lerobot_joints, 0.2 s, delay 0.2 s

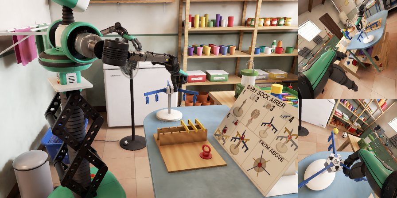R joints 78 89 -90 108 92 -36 -11, 466 -366 178, 9 3 -100, 89 44 9, 3, tips 15 37 124, 24 55 126, 6 56 125, -10 43 56, -22 42 51. L joints 55 60 -39 94 111 -73 -46, 494 222 306, 8 -25 -97, -33 91 -26, 96, tips 15 12 123, 21 -106 124, 4 -106 125, -13 -107 122, -28 -104 102. Torso joints 369. Base. Camera -303 -1360 585, 48 81 -35, 86 -51 -1
{"right_j1.pos": 77.9, "right_j2.pos": 88.9, "right_j3.pos": -89.6, "right_j4.pos": 108.1, "right_j5.pos": 92.4, "right_j6.pos": -35.6, "right_j7.pos": -10.8, "right_grip.pos": 3, "right_thumb_x.pos": 15.1, "right_thumb_y.pos": 37.0, "right_thumb_z.pos": 124.3, "right_index_x.pos": 23.7, "right_index_y.pos": 54.7, "right_index_z.pos": 125.6, "right_middle_x.pos": 6.3, "right_middle_y.pos": 55.6, "right_middle_z.pos": 125.5, "right_ring_x.pos": -9.9, "right_ring_y.pos": 42.8, "right_ring_z.pos": 55.9, "right_little_x.pos": -21.9, "right_little_y.pos": 41.9, "right_little_z.pos": 50.8, "left_j1.pos": 55.3, "left_j2.pos": 60.3, "left_j3.pos": -38.7, "left_j4.pos": 94.0, "left_j5.pos": 111.0, "left_j6.pos": -72.7, "left_j7.pos": -46.2, "left_grip.pos": 100, "left_thumb_x.pos": 15.0, "left_thumb_y.pos": 12.0, "left_thumb_z.pos": 123.1, "left_index_x.pos": 21.1, "left_index_y.pos": -105.7, "left_index_z.pos": 124.2, "left_middle_x.pos": 4.0, "left_middle_y.pos": -106.2, "left_middle_z.pos": 125.3, "left_ring_x.pos": -12.5, "left_ring_y.pos": -106.9, "left_ring_z.pos": 121.5, "left_little_x.pos": -28.1, "left_little_y.pos": -104.4, "left_little_z.pos": 102.2, "t1.pos": 368.7, "forward.pos": 0.0, "left.pos": 0.0, "turn_left.pos": 0.0}

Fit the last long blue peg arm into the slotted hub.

{"right_j1.pos": 77.9, "right_j2.pos": 88.9, "right_j3.pos": -89.5, "right_j4.pos": 108.2, "right_j5.pos": 92.4, "right_j6.pos": -35.7, "right_j7.pos": -10.8, "right_grip.pos": 12, "right_thumb_x.pos": 15.1, "right_thumb_y.pos": 32.3, "right_thumb_z.pos": 124.4, "right_index_x.pos": 23.3, "right_index_y.pos": 60.0, "right_index_z.pos": 125.6, "right_middle_x.pos": 6.3, "right_middle_y.pos": 60.9, "right_middle_z.pos": 125.5, "right_ring_x.pos": -10.0, "right_ring_y.pos": 42.4, "right_ring_z.pos": 57.8, "right_little_x.pos": -21.7, "right_little_y.pos": 41.4, "right_little_z.pos": 52.3, "left_j1.pos": 55.3, "left_j2.pos": 60.3, "left_j3.pos": -38.7, "left_j4.pos": 94.0, "left_j5.pos": 111.0, "left_j6.pos": -72.7, "left_j7.pos": -46.2, "left_grip.pos": 100, "left_thumb_x.pos": 15.0, "left_thumb_y.pos": 12.0, "left_thumb_z.pos": 123.1, "left_index_x.pos": 21.1, "left_index_y.pos": -105.7, "left_index_z.pos": 124.2, "left_middle_x.pos": 4.0, "left_middle_y.pos": -106.2, "left_middle_z.pos": 125.3, "left_ring_x.pos": -12.5, "left_ring_y.pos": -106.9, "left_ring_z.pos": 121.5, "left_little_x.pos": -28.1, "left_little_y.pos": -104.4, "left_little_z.pos": 102.2, "t1.pos": 368.7, "forward.pos": 0.1, "left.pos": 0.1, "turn_left.pos": 0.0}
